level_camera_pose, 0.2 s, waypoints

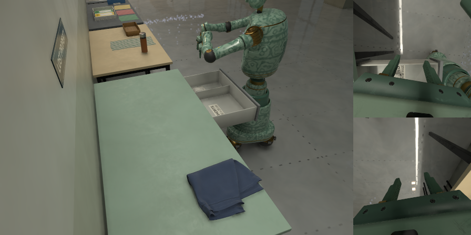R 195 871 2106, -13 95 27, -89 0 -45, 61. L 209 874 1921, -3 94 33, 100 0 9, 61. Base. Camera 1791, -2 63 78, 100 3 0
R549718777487595527411500455061 L552718730497594533600500509061 B500500500

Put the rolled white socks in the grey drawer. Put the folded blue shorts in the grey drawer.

R547718775487595528413502452061 L553719732494593537598499519061
